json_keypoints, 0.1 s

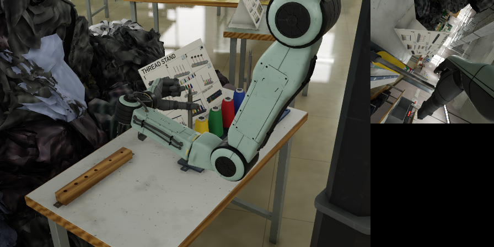R 550 -164 1035, -44 -88 -18, 89 -45 1, 81, tips 20 -13 148, 20 123 149, 8 52 89, -13 48 80. Camera -336 761 1695, 60 -62 -51, -72 -69 -1
{"arm": {"points": [602.8, -58.3, 1055.8, 504.4, -140.8, 1034.1, 594.7, -186.6, 1035.2], "thumb": [19.7, -12.8, 147.6], "index": [19.7, 122.8, 149.1], "middle": [8.2, 52.4, 89.5], "ring": [-13.5, 48.3, 79.7]}}

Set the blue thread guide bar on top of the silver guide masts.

{"arm": {"points": [605.8, -52.9, 1056.8, 510.8, -137.2, 1035.0, 594.4, -179.6, 1036.1], "thumb": [19.7, -8.8, 148.6], "index": [19.8, 117.8, 150.1], "middle": [8.2, 52.3, 88.7], "ring": [-13.5, 48.3, 79.9]}}
